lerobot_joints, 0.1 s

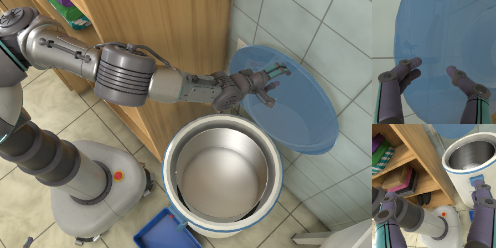R joints 96 39 37 89 17 -56 -20, 304 -83 895, -23 91 -35, 91 8 -40, 83, tips 0 -50 96, 8 49 97, -8 49 97. L joints 108 14 -39 81 62 21 0, 364 550 944, 26 86 -44, 0 -45 -89, 28, tips 0 20 96, 8 -19 97, -8 -20 97. Torso joints 336. Camera 521 172 1643, -30 20 -93, 67 74 -6
{"right_j1.pos": 96.4, "right_j2.pos": 38.8, "right_j3.pos": 36.9, "right_j4.pos": 88.6, "right_j5.pos": 16.6, "right_j6.pos": -55.7, "right_j7.pos": -20.2, "right_grip.pos": 100, "right_thumb_x.pos": 0.0, "right_thumb_y.pos": -49.8, "right_thumb_z.pos": 96.1, "right_index_x.pos": 7.6, "right_index_y.pos": 49.0, "right_index_z.pos": 96.9, "right_middle_x.pos": -7.6, "right_middle_y.pos": 49.0, "right_middle_z.pos": 96.9, "left_j1.pos": 107.9, "left_j2.pos": 13.6, "left_j3.pos": -39.2, "left_j4.pos": 81.1, "left_j5.pos": 62.2, "left_j6.pos": 21.0, "left_j7.pos": -0.1, "left_grip.pos": 34, "left_thumb_x.pos": 0.0, "left_thumb_y.pos": 19.9, "left_thumb_z.pos": 95.7, "left_index_x.pos": 7.6, "left_index_y.pos": -19.2, "left_index_z.pos": 97.0, "left_middle_x.pos": -7.6, "left_middle_y.pos": -20.0, "left_middle_z.pos": 96.8, "t1.pos": 336.0}

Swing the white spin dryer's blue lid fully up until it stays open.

{"right_j1.pos": 96.4, "right_j2.pos": 38.7, "right_j3.pos": 37.0, "right_j4.pos": 88.7, "right_j5.pos": 16.6, "right_j6.pos": -55.5, "right_j7.pos": -20.2, "right_grip.pos": 100, "right_thumb_x.pos": 0.0, "right_thumb_y.pos": -49.8, "right_thumb_z.pos": 96.1, "right_index_x.pos": 7.6, "right_index_y.pos": 49.0, "right_index_z.pos": 96.9, "right_middle_x.pos": -7.6, "right_middle_y.pos": 49.0, "right_middle_z.pos": 96.9, "left_j1.pos": 107.2, "left_j2.pos": 15.0, "left_j3.pos": -39.6, "left_j4.pos": 79.1, "left_j5.pos": 62.2, "left_j6.pos": 20.1, "left_j7.pos": -0.6, "left_grip.pos": 36, "left_thumb_x.pos": 0.0, "left_thumb_y.pos": 19.8, "left_thumb_z.pos": 95.7, "left_index_x.pos": 7.6, "left_index_y.pos": -19.0, "left_index_z.pos": 97.0, "left_middle_x.pos": -7.6, "left_middle_y.pos": -23.2, "left_middle_z.pos": 98.1, "t1.pos": 336.0}
